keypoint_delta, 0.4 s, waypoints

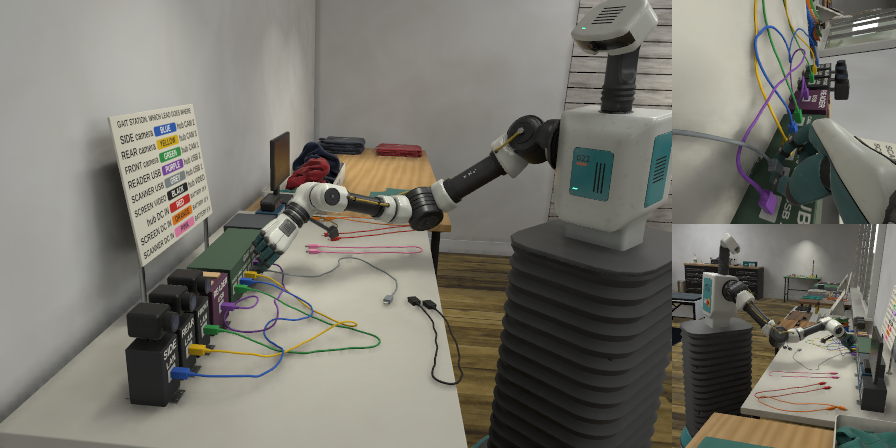R -179 473 1215, -66 75 6, -9 0 -100, 3, tips 17 34 124, 22 59 126, 7 46 62, -10 43 56, -22 42 51. Base. Camera 1325, 1 28 96, 100 -2 0

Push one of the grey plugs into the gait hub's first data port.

R507501498500499495501499504t502530487i499471485m500500500r500500500l500500500 B500500500
